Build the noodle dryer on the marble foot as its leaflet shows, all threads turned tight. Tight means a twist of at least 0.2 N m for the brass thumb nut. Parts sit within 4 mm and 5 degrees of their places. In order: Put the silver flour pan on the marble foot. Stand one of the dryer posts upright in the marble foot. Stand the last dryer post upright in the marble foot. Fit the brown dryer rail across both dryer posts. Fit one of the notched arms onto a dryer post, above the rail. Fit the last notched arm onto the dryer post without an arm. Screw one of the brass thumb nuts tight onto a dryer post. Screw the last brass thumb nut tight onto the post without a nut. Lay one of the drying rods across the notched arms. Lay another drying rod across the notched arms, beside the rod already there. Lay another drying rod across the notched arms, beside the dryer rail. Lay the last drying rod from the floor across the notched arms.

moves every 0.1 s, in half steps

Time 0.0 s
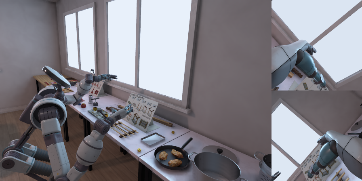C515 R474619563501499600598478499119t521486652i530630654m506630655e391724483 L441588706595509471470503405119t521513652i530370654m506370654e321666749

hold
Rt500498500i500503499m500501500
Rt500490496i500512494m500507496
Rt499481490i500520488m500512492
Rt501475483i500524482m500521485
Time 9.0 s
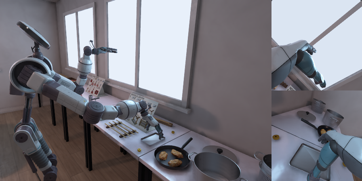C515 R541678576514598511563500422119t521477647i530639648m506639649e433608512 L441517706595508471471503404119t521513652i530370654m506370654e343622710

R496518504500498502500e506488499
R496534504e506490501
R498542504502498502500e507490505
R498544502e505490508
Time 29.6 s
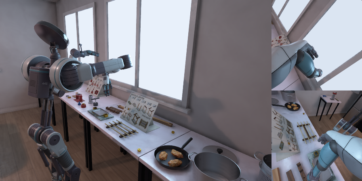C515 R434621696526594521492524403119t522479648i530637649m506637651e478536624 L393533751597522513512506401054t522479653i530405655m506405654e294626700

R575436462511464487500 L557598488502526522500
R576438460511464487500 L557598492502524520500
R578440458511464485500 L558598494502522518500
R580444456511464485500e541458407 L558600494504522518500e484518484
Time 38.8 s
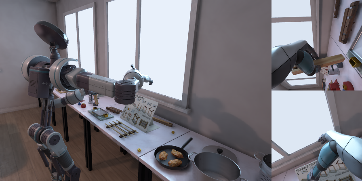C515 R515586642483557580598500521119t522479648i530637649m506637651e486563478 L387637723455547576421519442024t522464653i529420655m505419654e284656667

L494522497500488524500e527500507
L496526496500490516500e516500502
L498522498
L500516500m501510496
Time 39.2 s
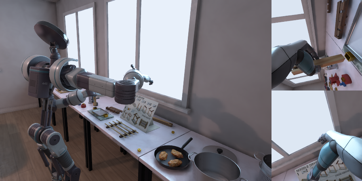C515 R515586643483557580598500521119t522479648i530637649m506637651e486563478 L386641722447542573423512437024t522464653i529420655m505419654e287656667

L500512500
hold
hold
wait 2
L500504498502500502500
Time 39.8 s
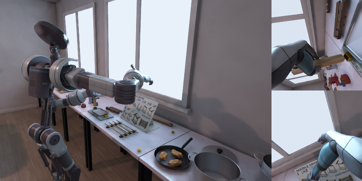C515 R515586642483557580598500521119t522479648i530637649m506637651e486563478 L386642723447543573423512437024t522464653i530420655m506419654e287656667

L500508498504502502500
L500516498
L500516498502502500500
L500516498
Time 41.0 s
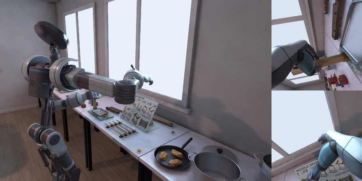C515 R515586642483557580598500521119t522479648i530637649m506637651e486563478 L386647721448541575422513439024t522464653i530420655m506420654e285657664

L500502498498500500500t501472491m500510496
L500502502496500500500
L500502504
L501502506494500501500
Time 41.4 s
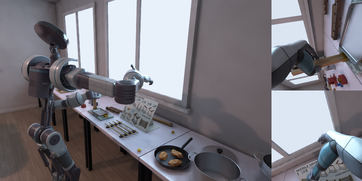C515 R515586642483557580598500521119t522479648i530637649m506637651e486563478 L386648721448542574422512438024t522464653i529420655m505420654e285657664

L501502506494500501500
L501502508494498501500
L501502508494498501500
L501502510492500501500
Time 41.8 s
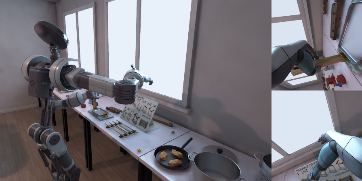C515 R515586642483557580598500521119t522479648i530637649m506637651e486563478 L386648722447544572423509437024t522464653i529420655m505420654e286657664

L501504510492500501500
L501504510492500501500
L501504510492500501500
L501504510492500501500
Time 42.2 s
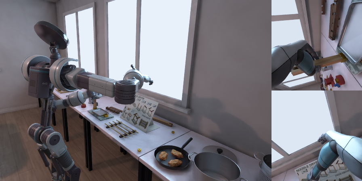C515 R515586643483557580598500521119t522479648i530637649m506637651e486563478 L386649724447548570422505437024t522464653i529420655m505420654e287657665

L501506510494500501500e501496510
L501508510494500501500
L499510512494500501500
L501510510494500501500
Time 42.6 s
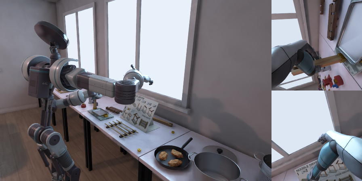C515 R515586643483557580598500521119t522479648i530637649m506637651e486563478 L386651726447551568422502437024t522464653i529420655m505420654e287657666

L501512508496500500500
L500512504
L500508502
L500504500
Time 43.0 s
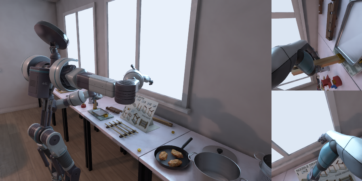C515 R515586642483557580598500521119t522479648i530637649m506637651e486563478 L386654728446552567422501437024t522464653i529420655m505420654e287657666

hold
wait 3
Lt501485496i500511497m501505498
L502500498t501500500i500501500m500501500
Lt500501500i500499500m500499500
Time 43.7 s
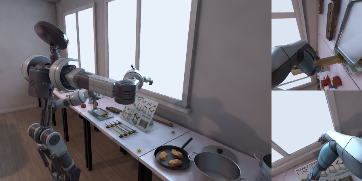C515 R515586642483557580598500521119t522479648i530637649m506637651e486563478 L387654727446552567422501437025t521465653i529420655m506420654e287657666

hold
L500500500t500500499i500499500m500499500
L502498498i500499500m500499500
L505494493t500504500i500495500m500495500
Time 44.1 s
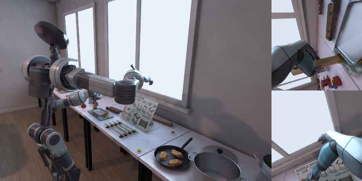C515 R515586642483557580598500521119t522479648i530637649m506637651e486563478 L387654727446552567422501437029t521467653i529418655m506418654e287657666

L512488485t500509500i500490499m500491500
L520480476t500511500i500489499m500488500
L525476469t500509500i500491500m500490500
L525474469m500495500
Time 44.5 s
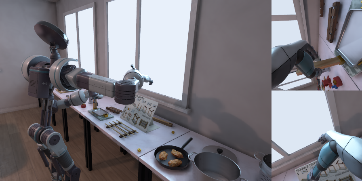C515 R515586642483557580598500521119t522479648i530637649m506637651e486563478 L390650723447552567422501437050t521477653i529407654m505406654e292658665

R500500500 L523478473
L516486482
L509494489
hold
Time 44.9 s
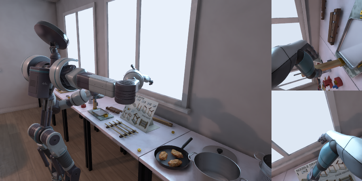C515 R515586642483557580598500521119t522479648i530637649m506637651e486563478 L394647718446552567422501437054t521479653i530405655m505405654e297658664

L500498498
hold
hold
hold
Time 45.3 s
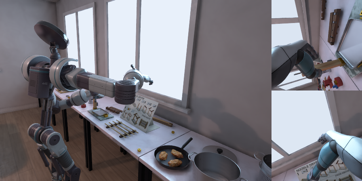C515 R515586642483557580598500521119t522479648i530637649m506637651e486563478 L394647718446552567422501437054t521479653i530405655m505405654e297658664

hold
hold
hold
hold
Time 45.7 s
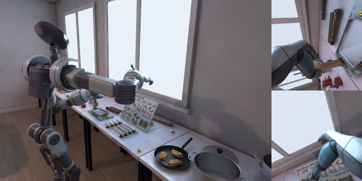C515 R515586642483557580598500521119t522479648i530637649m506637651e486563478 L394647718446552567422501437054t521479653i530405655m505405654e297658664

B500499500
B499497499
B499494498
B498491497
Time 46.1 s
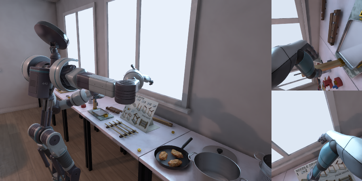C515 R515586642483557580598500521119t522479648i530637649m506637651e486563477 L395647717447552567422501437054t521479653i530405655m505405654e298658664

B498489497
B497487497
B497485496
B497483495
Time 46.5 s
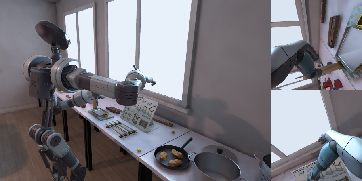C515 R520586636484557580598500520119t522479648i530637649m506637651e489563472 L400647713447552567422501438054t521479653i530405655m505405654e303658660

B496480494
L502500500 B496478494
B495476493
B495474493
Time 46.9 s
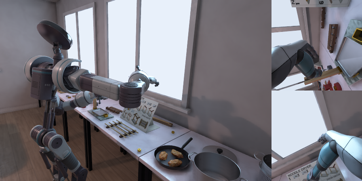C515 R528586627485557581598500518119t522479648i530637649m506637651e494563464 L409647706448552568420501439054t521479653i530405655m505405654e311658655

B494472492
B494471492
B494469491
B494467491
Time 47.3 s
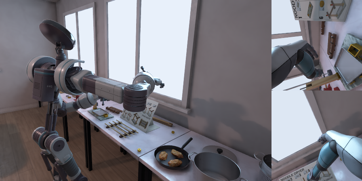C515 R537586614487557581599500516119t522479648i530637649m506637651e500563452 L421647696450552569419501441054t521479653i530405655m505405654e322658647

B493466490
B492464490
B492463490
B492462489
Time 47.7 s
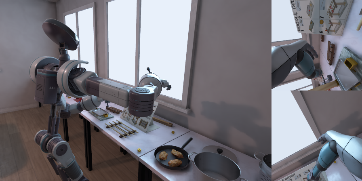C515 R548586600489557581599500514119t522479648i530637649m506637651e507563437 L433647685452552571418501443054t521479653i530405655m505405654e334658637

B492461489
B492460489
B492459489
B492458488
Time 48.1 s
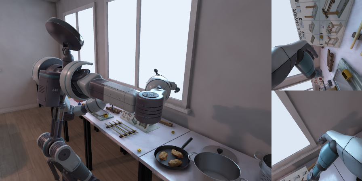C515 R562586580492557582599500510119t522479648i530637649m506637651e515563420 L450647669454552572416501446054t521479653i530405655m505405654e348658626

B491457488
B491457488
B491457488
B491457487
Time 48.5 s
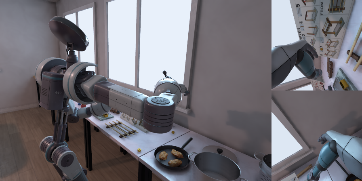C515 R575586559495557582600500507119t522479648i530637649m506637651e522563401 L467647652457552574414501449054t521479653i530405655m505405654e363658613

B491457488
B491457488
B492458488
B492458488
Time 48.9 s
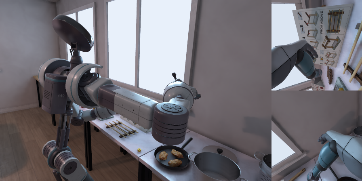C515 R587586539497557582600500503119t522479648i530637649m506637651e529563383 L482647635459552575412501452054t521479653i530405655m505405654e378658600

B491458488
B491459488
B492460489
B492461489
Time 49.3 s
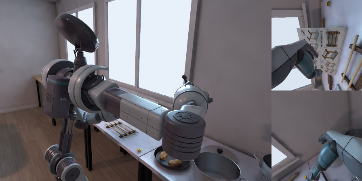C515 R598586518500557582600500500119t522479648i530637649m506637651e535563365 L497647618462552577411501455054t521479653i530405655m505405654e391658586

B492461489
B492463489
B493464490
B493465491
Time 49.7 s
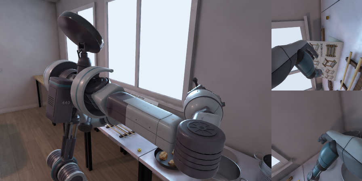C515 R608586500503557582600500497119t522479648i530637649m506637651e540563348 L509647603464552578409501458054t521479653i530405655m505405654e402658574

B493467491
B494469491
B494470491
B495472492
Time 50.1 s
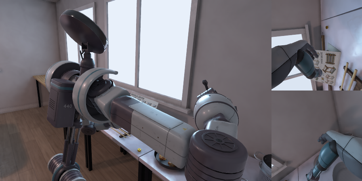C515 R616586484505557582600500494119t522479648i530637649m506637651e543563333 L520647589466552579408501460054t521479653i530405655m505405654e412658563

B495474493
B495476493
B495478494
B496480494
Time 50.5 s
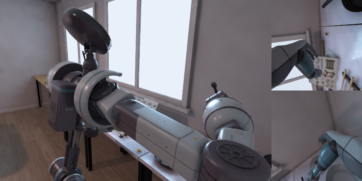C515 R621586471506557582600500492119t522479648i530637649m506637651e546563322 L527647578468552579408501462054t521479653i530405655m505405654e419658554

B497482495
B497484496
B497487497
B498489497
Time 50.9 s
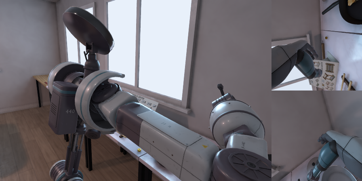C515 R625586463507557582600500491119t522479648i530637649m506637651e548563315 L532647572469552580407501463054t521479653i530405655m505405654e424658549

B498492497
B499494498
B499496499
hold
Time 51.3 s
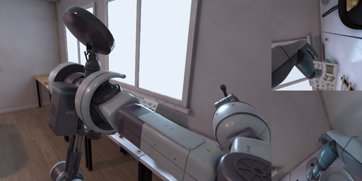C515 R626586459508557582600500491119t522479648i530637649m506637651e548563312 L534647568469552580407501464054t521479653i530405655m505405654e426658546

hold
hold
L505498508498498498500
L512494515494494497500
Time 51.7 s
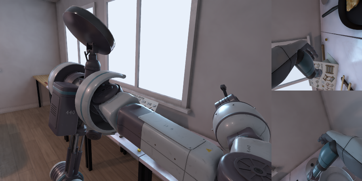C515 R626586459508557582600500491119t522479648i530637649m506637651e548563312 L534647569469552580407501463054t521479653i530405655m505405654e426658546

L525494532489490495500
L537496548485486493500
L549502569485484489500
L557508583483482490500e555482506
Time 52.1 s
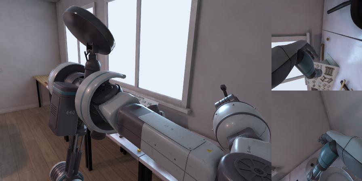C515 R626586459508557582600500491119t522479648i530637649m506637651e548563312 L541646578465561571411501455054t521479653i530405655m505405654e435657545

L560516592485484489500
L560518598485486489500
L559526601487486491500
L557526601489488491500e549466523
